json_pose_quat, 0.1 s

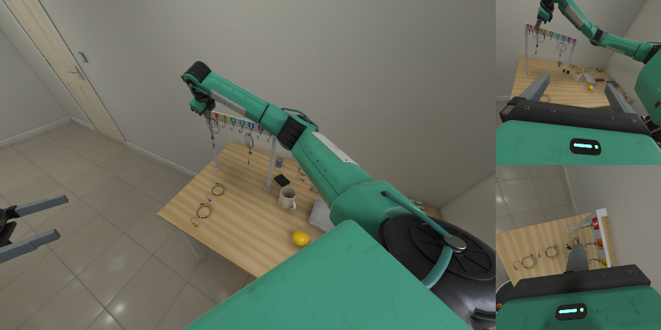R 822 -211 428, 44 -13 -89, 43 -84 34, 0. L 474 230 466, 13 -98 -15, -97 -16 18, 110. Base. Head -29 44. Camera 128 -38 782, 63 -35 -69, -48 -88 0
{"right": {"position": [0.822, -0.211, 0.428], "rotation": [0.125, 0.938, 0.256, 0.198], "gripper": 0.000}, "left": {"position": [0.474, 0.230, 0.466], "rotation": [0.472, 0.613, -0.445, 0.451], "gripper": 0.110}, "base": [0.000, 0.000, 0.000], "head": [-0.502, 0.762]}

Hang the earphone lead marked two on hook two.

{"right": {"position": [0.823, -0.211, 0.427], "rotation": [0.124, 0.937, 0.258, 0.198]}, "left": {"rotation": [0.472, 0.614, -0.444, 0.450]}}
